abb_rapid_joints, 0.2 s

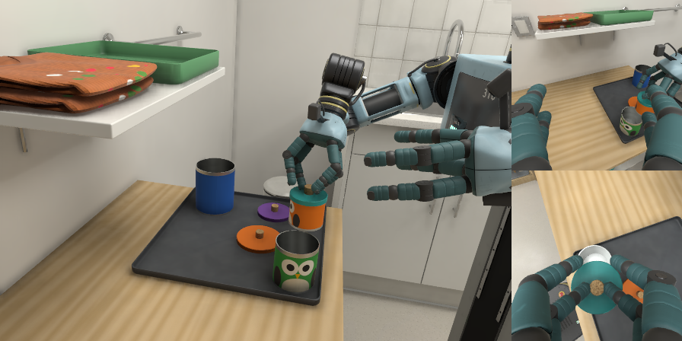R joints 60 11 -54 106 -127 93 -71, 460 86 201, 30 45 -84, 83 -56 0, 30, tips 19 -23 131, 19 23 131, -19 15 130, -19 -15 129. L joints -15 42 54 138 97 -71 70, 413 314 336, 79 -55 -27, -58 -81 -5, 112, tips 19 66 131, 19 -66 131, -19 -66 131, -19 66 131. Torso joints 644. Base. Camera 612 739 499, -8 -92 -39, -100 6 6
T_ROB_R: MoveAbsJ [60.3,10.5,-54.5,106.0,-126.6,92.6,-71.3], vmax, fine, tool0;
T_ROB_R: g_MoveTo 29.9;
T_ROB_R: Set_thumb [18.6,-23.0,131.0];
T_ROB_R: Set_index [18.6,23.1,131.3];
T_ROB_R: Set_middle [-18.6,15.0,129.6];
T_ROB_R: Set_ring [-18.6,-14.7,129.3];
T_ROB_L: MoveAbsJ [-15.4,41.9,54.2,138.0,97.4,-70.5,69.8], vmax, fine, tool0;
T_ROB_L: g_MoveTo 111.7;
T_ROB_L: Set_thumb [18.6,66.1,131.0];
T_ROB_L: Set_index [18.6,-66.1,131.0];
T_ROB_L: Set_middle [-18.6,-66.1,131.0];
T_ROB_L: Set_ring [-18.6,66.1,131.0];
Set_torso [643.7];
Set_base [0.0,0.0,0.0];

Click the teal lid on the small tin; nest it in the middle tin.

T_ROB_R: MoveAbsJ [61.3,4.8,-57.0,97.1,-129.5,88.7,-73.0], vmax, fine, tool0;
T_ROB_R: g_MoveTo 29.5;
T_ROB_R: Set_thumb [18.6,-22.7,131.3];
T_ROB_R: Set_index [18.6,23.2,131.6];
T_ROB_R: Set_middle [-18.6,3.0,125.3];
T_ROB_R: Set_ring [-18.6,-1.9,124.3];
T_ROB_L: MoveAbsJ [-15.4,41.9,54.2,138.1,97.4,-70.5,69.8], vmax, fine, tool0;
Set_base [0.0,-0.1,0.0];
